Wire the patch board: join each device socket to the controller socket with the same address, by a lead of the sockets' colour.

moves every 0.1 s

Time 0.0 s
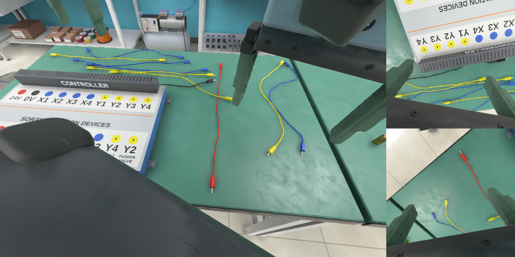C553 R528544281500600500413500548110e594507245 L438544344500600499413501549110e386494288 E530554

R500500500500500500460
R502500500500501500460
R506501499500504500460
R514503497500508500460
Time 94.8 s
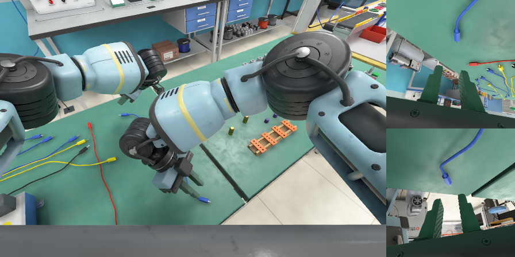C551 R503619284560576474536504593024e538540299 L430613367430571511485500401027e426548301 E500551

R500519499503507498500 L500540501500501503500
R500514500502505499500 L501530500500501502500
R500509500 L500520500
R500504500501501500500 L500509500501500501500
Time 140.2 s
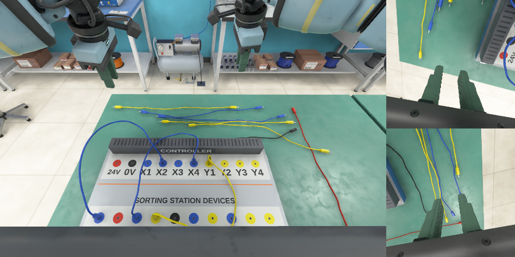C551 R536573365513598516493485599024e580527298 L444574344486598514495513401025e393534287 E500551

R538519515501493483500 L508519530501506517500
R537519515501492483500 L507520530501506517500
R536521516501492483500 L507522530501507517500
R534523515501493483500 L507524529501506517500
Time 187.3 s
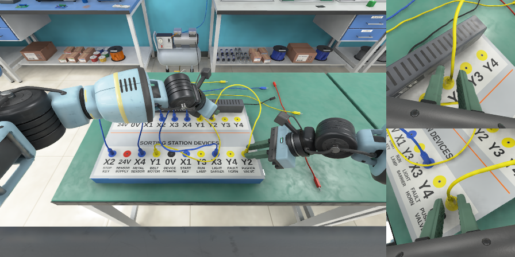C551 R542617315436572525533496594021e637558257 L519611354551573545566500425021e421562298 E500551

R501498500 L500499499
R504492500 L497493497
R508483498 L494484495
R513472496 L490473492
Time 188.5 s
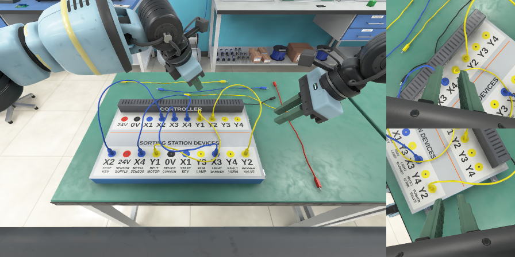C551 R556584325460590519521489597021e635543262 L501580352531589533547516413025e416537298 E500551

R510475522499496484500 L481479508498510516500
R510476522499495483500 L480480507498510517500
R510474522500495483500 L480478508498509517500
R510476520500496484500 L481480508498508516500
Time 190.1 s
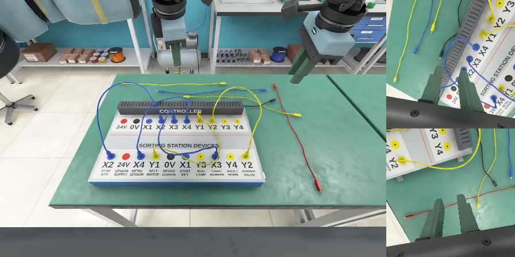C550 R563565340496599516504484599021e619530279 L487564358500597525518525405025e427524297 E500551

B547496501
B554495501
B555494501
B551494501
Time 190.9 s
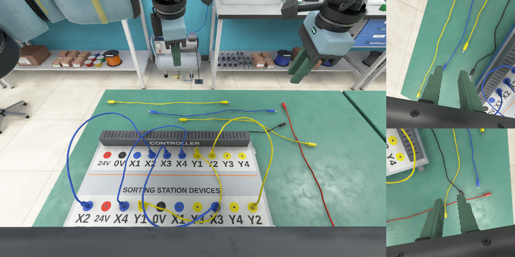C551 R563566339496599515504485599021e619529278 L487566358500597524518524404025e427523295 E500551

hold
hold
hold
hold
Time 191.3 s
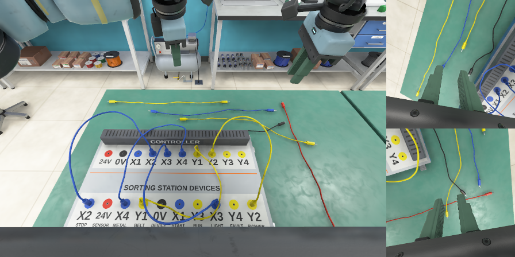C551 R563565340496599515504485599021e619529279 L487565358500597525518524405025e427523297 E500551

hold
hold
hold
hold
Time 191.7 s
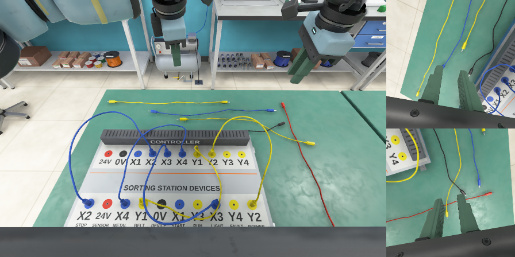C551 R563565340496599515504485599021e619530279 L487565358500597525518524405025e427523297 E500551

R502503504500500498504 L497503502500501502500
R504506509500499495500 L493506503499503505500
R507511517499498491500 L487512505499505509500
R510516523499497487500 L482517507499507513500
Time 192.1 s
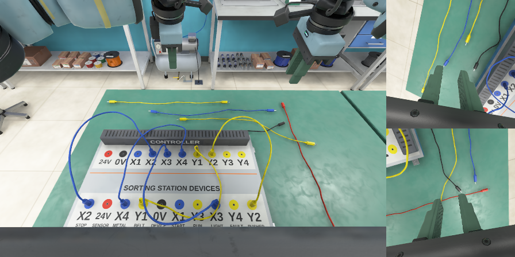C551 R565569345506599515501485599025e616530282 L483569360492597524510525404025e428524297 E500551

R513519528499496485500 L479520509498508516500
R514520529499496484500 L477520510498509517500
R514520529499497484500 L477520510498509516500
R513519529499497484500 L477520510498509516500
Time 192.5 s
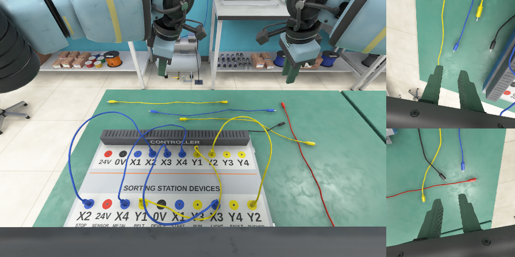C551 R570576356525596514494488599025e606531289 L475576363474594523493522403025e431527298 E500551

R512520529499496484500 L478522510498509517500
R512523528499496484500 L479524509499509517500
R512528526499496483500 L481528509499509517500
R510532524499497484500 L482533508498509516500
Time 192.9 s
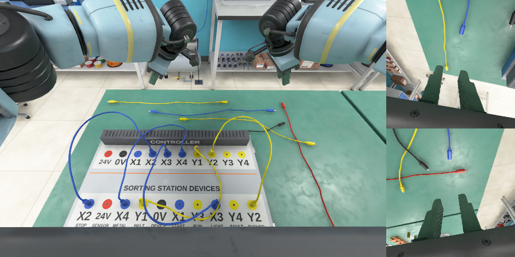C551 R575586368547587514486492599025e593535296 L465587367455585526475516404025e435532300 E500551

R507537519499497485500 L486537507498508515500
R506541514500497486500 L490541505499507514500
R503543508500497489500 L495542503499506511500
R501544503500497491500 L499543501499506509500
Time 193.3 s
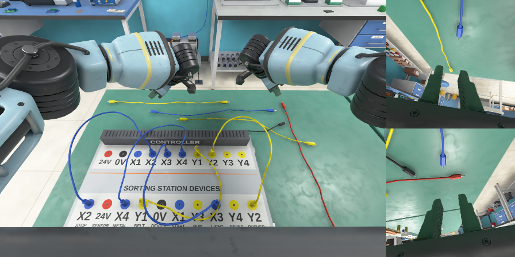C551 R578606375564575515480497598025e581545301 L460607369440575530461506408025e440542301 E500551

R500543501500498492500 L500543500499505508500
R499539501499498493500 L501539500499504508500
R499530500499498495500 L501530501500503506500
R499520500500499496500 L501519500500502503500
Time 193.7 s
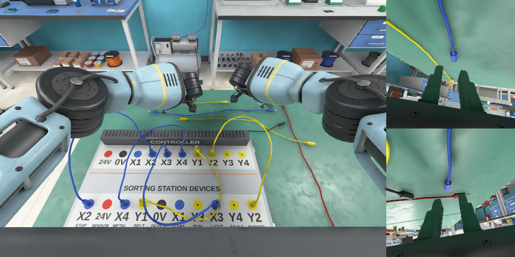C551 R578621375571569516478500597025e573556301 L461622369435569532456500410025e447553300 E500551

R500509500 L500508500
hold
L500501500500500500500
hold
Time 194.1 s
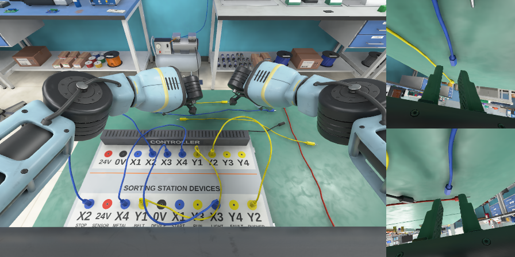C551 R577623375571568516478500597025e572558302 L461624370435568533455500410025e448555300 E500551

R501501500 L499501500
R504504501 L496504502500502500500
R508508501 L493508503500503500500
R508510501 L494511503
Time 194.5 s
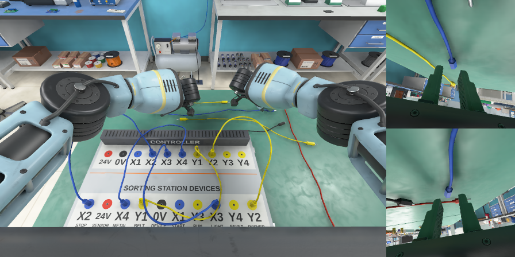C551 R580625375571568516478500597025e572559301 L459626370435568534453500412025e447556300 E500551

R507510501 L495511503500501500500
R504510501 L497510502
R502508501 L497509501
R500505500
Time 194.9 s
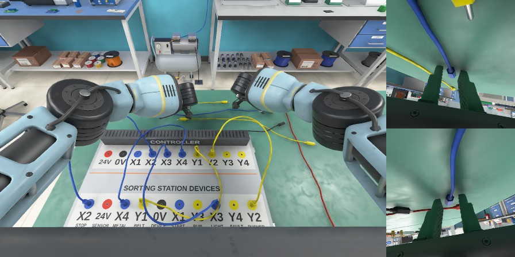C551 R581629376571568516478500597025e571562301 L458630371436568535453500412025e447559300 E500551

R500502500
hold
R500500500500500501475 L500501500500500500475
hold
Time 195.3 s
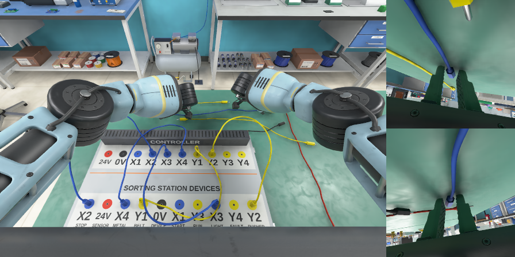C551 R581629376571569516478500597019e571562301 L457630371435568534453500412020e447559300 E500551

L501501501
hold
hold
hold
R497495501 L503495500
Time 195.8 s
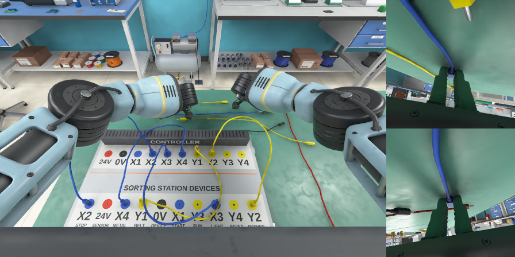C551 R581629376571569516478500597011e571562301 L458630371435568534453500412012e447559300 E500551

R494487501500501501500 L506488499500500498500
R489475499501502506500 L508474497500498494500
R485465497501503510500 L508465494500496490500
R483458495501503514500 L507457493500494486500
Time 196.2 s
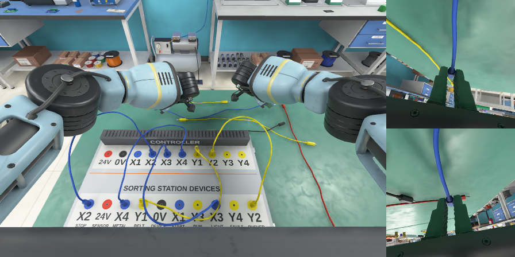C551 R577619375565574515480497598011e575555301 L461620370440573533455504411012e443551301 E500551

R482457494501504516500 L506455492499494484500
R482456493501505517500 L505454491499494482500
R480457492502505518500 L503456490499493482500
R477463487502504518500 L498462486499493482500
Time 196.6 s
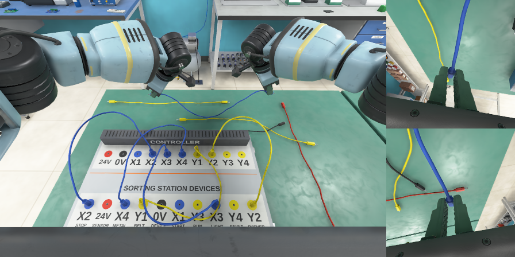C551 R568600372546588514488491599011e585543300 L463600366458587528466514407012e429537300 E500551

R473470482501504517500 L494469482499493483500
R470475478501505517500 L490475479499493483500
R467478475501505518500e520490491 L487478478499493482500
R466481473501504518500e519492491 L485481476499493482500
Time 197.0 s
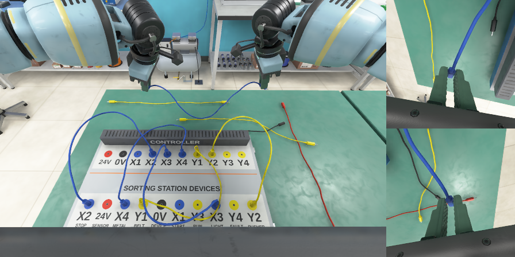C551 R556588362522597514497487599011e594537296 L459588357480595524481520404012e410531295 E500551

R465483473501504518500 L484482475499494482500
R464483472501505518500 L484484474500494482500
R463485470501505518500 L482486473499493482500e453501472
R463485470502504517500 L481485473499493483500
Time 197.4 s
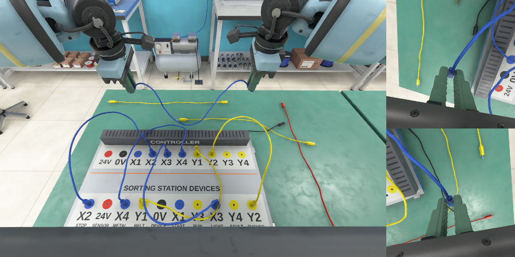C551 R540580350497599515507485599011e601536293 L452581346504597523496523403012e390531284 E500551

R462485469501504518500 L481485473499494483500
R462485469501504518500 L481486473499494482500
R463486470501504518500 L481487473499493482500
R462485469501504518500 L481486473499493483500
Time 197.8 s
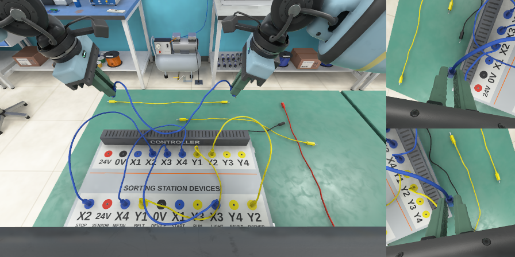C551 R524574336472594518517486598011e606538290 L444574334527593524512522403012e372535269 E500551

R463485469501505517500e507501496 L481485473499494483500
R463485469502504517500 L480485473499494482500
R463484469502504518500 L480485473499494482500
R465484471501504517500 L481486474499494484500
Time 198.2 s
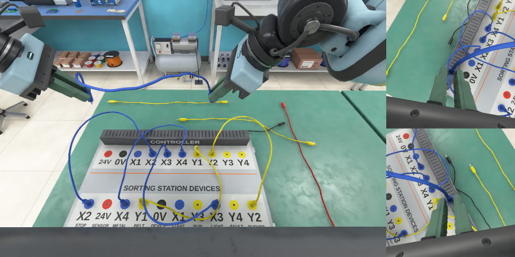C551 R510568324453585523526489596011e608539289 L437568323546585527525516405012e360540249 E500551

R468486474501503515500 L483487476499495485500
R477489481501502511500 L488490483500496488500
R486494488500502508500 L492494490500498493500
R493497495500501504500 L496497496500499497500
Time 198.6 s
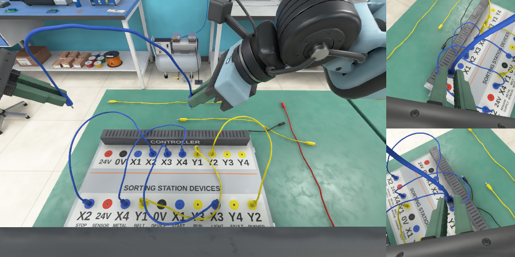C551 R498562313437573526533494594011e607540290 L430563314560574531535510407012e356543235 E500551

hold
hold
hold
hold
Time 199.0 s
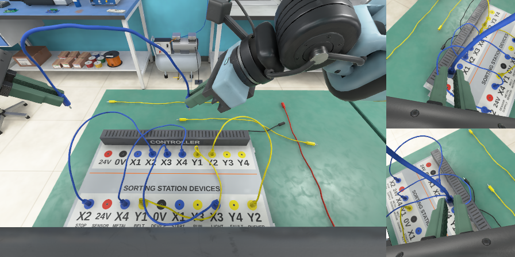C551 R497562313437573526533494594011e607541290 L430562313561573531535510407012e355543234 E500551

hold
hold
hold
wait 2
B499499500
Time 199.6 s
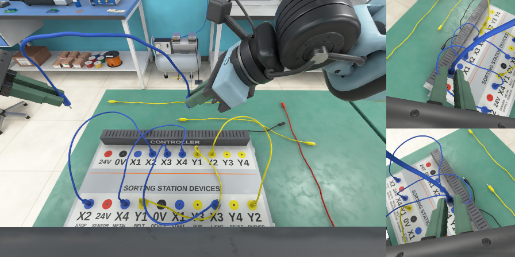C551 R497562313437573526533494594011e607540290 L430563313561573531535510407012e355543234 E500551

B493494500
B484486499
B475478498
B470473498
